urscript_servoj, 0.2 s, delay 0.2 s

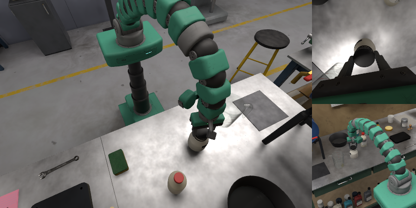R joints -5 21 -1 12 0 22 -158, 733 68 126, 8 0 -100, -28 -96 -2, 58. Torso joints 438. Camera 915 -201 724, -54 21 -82, 41 91 -3
servoj([-0.0869, 0.3605, -0.0095, 0.2083, 0.0018, 0.3832, -2.7533])
rq_move(120)
set_torso([0.438])

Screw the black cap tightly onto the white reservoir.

servoj([-0.0862, 0.3872, -0.0090, 0.1657, 0.0022, 0.4387, -2.7546])
rq_move(143)
